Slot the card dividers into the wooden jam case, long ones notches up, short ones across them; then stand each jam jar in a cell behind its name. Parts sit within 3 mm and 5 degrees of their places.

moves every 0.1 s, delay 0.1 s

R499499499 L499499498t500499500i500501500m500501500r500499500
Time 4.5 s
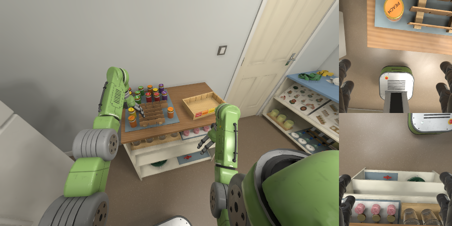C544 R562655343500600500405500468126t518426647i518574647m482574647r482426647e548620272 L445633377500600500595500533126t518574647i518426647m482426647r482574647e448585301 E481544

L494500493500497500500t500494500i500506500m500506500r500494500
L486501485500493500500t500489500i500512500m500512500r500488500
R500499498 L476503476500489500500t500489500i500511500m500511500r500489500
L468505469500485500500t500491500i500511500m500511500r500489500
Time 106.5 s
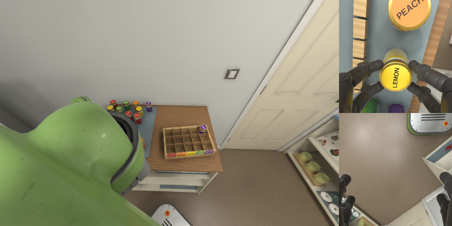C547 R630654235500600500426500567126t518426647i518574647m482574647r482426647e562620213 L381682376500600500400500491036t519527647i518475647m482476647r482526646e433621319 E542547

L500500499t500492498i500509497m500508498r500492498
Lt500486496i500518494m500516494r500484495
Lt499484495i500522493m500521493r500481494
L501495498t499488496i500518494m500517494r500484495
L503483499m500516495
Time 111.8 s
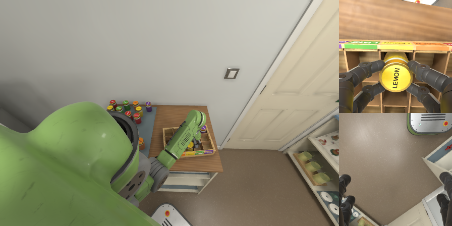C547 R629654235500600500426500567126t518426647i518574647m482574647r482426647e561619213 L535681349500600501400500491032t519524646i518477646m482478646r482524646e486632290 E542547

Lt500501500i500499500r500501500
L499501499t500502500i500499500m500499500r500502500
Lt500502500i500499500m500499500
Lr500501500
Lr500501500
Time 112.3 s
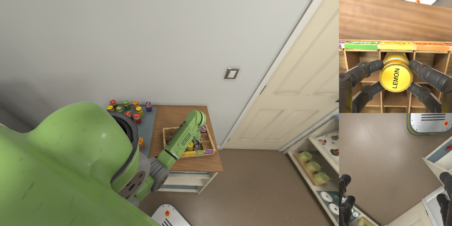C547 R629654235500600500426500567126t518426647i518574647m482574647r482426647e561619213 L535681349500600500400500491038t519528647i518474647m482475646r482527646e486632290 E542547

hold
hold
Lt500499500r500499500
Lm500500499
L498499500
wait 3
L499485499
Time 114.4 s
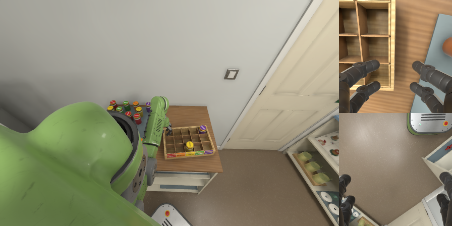C547 R629655235500600500426500567126t518426647i518574647m482574647r482426647e561621213 L485674367501600500400501491047t518532647i518469647m482469647r482531646e475627293 E542547

L444501505
L444501503
L444501500
L444501498
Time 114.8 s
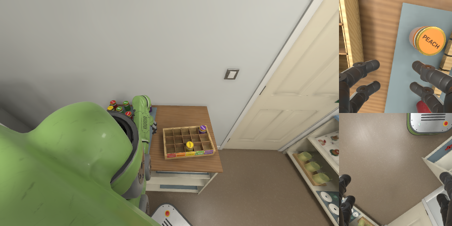C547 R629655235500600500426500567126t518426647i518574647m482574647r482426647e561621213 L461674369501600500400501491047t518532647i518469647m482469647r482531646e470626294 E542547

L444501496
L444501494
L445501493
L445501491
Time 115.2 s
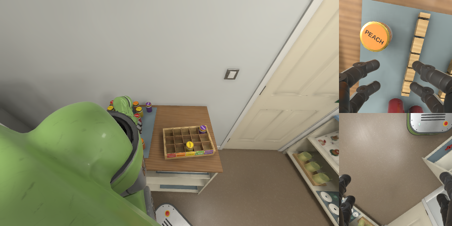C547 R629655235500600500426500567126t518426647i518574647m482574647r482426647e561621213 L437675368501600500400501491047t518532647i518469647m482469647r482531646e464625297 E542547

L445501489
L445500488
L446500486
L446500485
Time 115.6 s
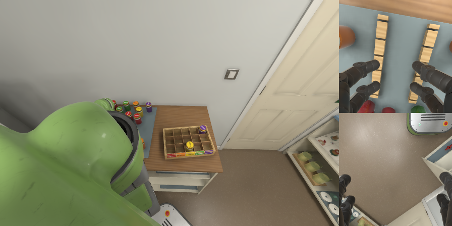C547 R629655235500600500426500567126t518426647i518574647m482574647r482426647e561621213 L414675363501600501400501491047t518532647i518469647m482469647r482531646e455623300 E542547

L447501484
L447501483
L449501483
L456500484
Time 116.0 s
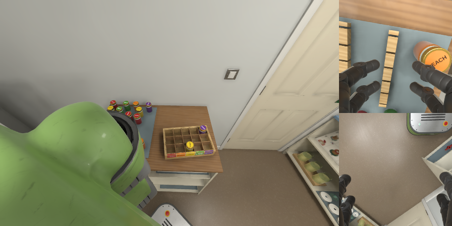C547 R630655235500600500426500567126t518426647i518574647m482574647r482426647e562621213 L391676357501600500400501491047t518532647i518469647m482469647r482531646e443620303 E542547

L467499487
L482499492
hold
hold
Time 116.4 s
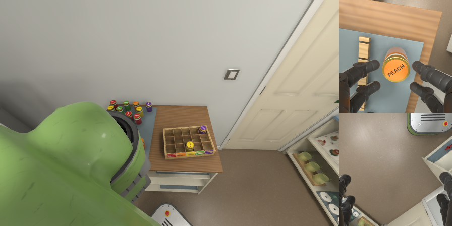C547 R630655235500600500426500567126t518426647i518574647m482574647r482426647e562621213 L379677352501600500400501491047t518532647i518469647m482469647r482531646e439619303 E542547

L502499500500500501500
L501500500
L500506500
L500512500t500497500i500503500m500503500r500498500
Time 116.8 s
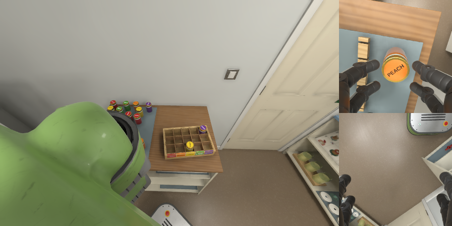C547 R629655235500600500426500567126t518426647i518574647m482574647r482426647e561621213 L379677353500600500400500491047t518532647i518469647m482469647r482531646e438619303 E542547

L500515500t500495500i500505500m500505500r500496500
L501513500t500495500i500505500m500505500r500496500
L501508500t500495500i500505500m500505500r500496500
Lt500495500i500505500m500505500r500496500
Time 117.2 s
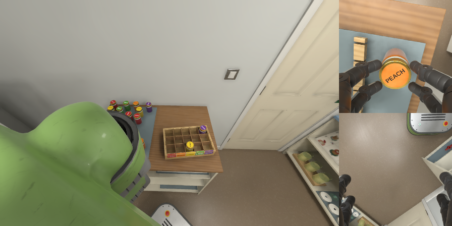C547 R630655235500600500426500567126t518426647i518574647m482574647r482426647e562621213 L379683353500600500400500491038t518527647i518473647m482473647r482527646e439622303 E542547

L500501499t500501500i500500499m500505500r500496500
Lt500501500i500499500m500500499r500496501
Lt500496499i500505499m500505499r500497500
L500500499t500488497i500516496m500514496r500488496
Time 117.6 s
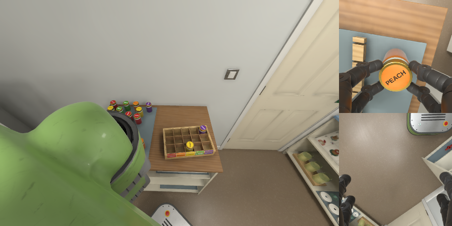C547 R629655235500600500426500567126t518426647i518574647m482574647r482426647e562621213 L379683353500600500400500491037t518526647i518473646m482475646r482524647e438622304 E542547

L501499499t500485496i500520494m500520494r500482494
L501496499t500485495i500521493m500521493r500481493
L501483499t500487496i500518494m500517494r500484494
L502468499t500486496i500519494m500518494r500483494
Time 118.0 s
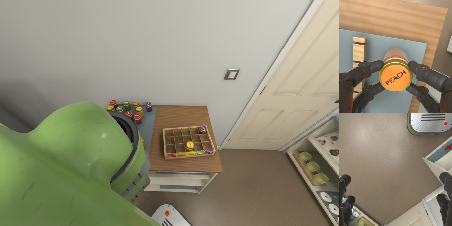C547 R630655235500600500426500567126t518426647i518574647m482574647r482426647e562621213 L380681353500600500400500491033t519525647i518476646m482478646r482523646e439621303 E542547

L507455501t500484495i500521493m500520493r500480493
L515450503t500483494i500524491m500523491r500478491
L527454506t499482494i500525491m500524491r500477491
L539466509
